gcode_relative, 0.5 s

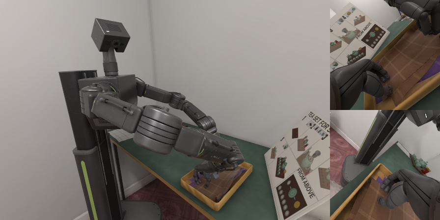R 450 -199 21, -1 2 -100, -71 70 2, 18, tips 12 24 104, 20 55 106, 5 55 105, -9 34 55, -18 33 50. L 562 -64 21, 1 -1 -100, -71 70 -1, 16, tips 12 -25 104, 20 -54 105, 5 -54 106, -8 -34 55, -18 -33 50. Base. Camera 369 -721 483, -9 96 -27, 99 8 -6

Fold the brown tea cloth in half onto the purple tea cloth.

T1 G91 G1 X0.3 Y-0.1 Z16.8 A0.0 B0.0 C0.0 S40.3
T1 M100 (thumb) 0.0 -10.9 0.0
T1 M100 (index) -0.1 12.8 -0.4
T1 M100 (middle) 0.0 11.1 0.0
T2 G91 G1 X-1.1 Y0.7 Z20.6 A0.0 B0.0 C0.0 S42.6
T2 M100 (thumb) 0.9 16.5 -0.9
T2 M100 (index) -0.3 -11.9 -0.5
T2 M100 (middle) 0.0 -11.9 0.0
